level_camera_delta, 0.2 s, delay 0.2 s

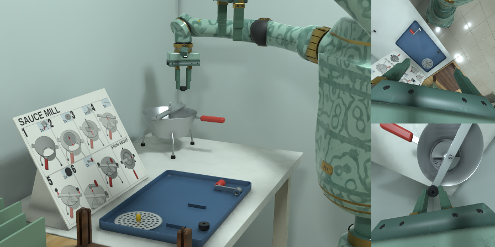R -3 398 2077, 1 100 -1, -96 0 -27, 26. L 106 141 1406, 0 100 0, 23 0 -97, 110. Base. Camera 612, 0 25 97, 100 -1 0

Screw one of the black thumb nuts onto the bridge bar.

R494511523501498500474 L500500500 B500500500
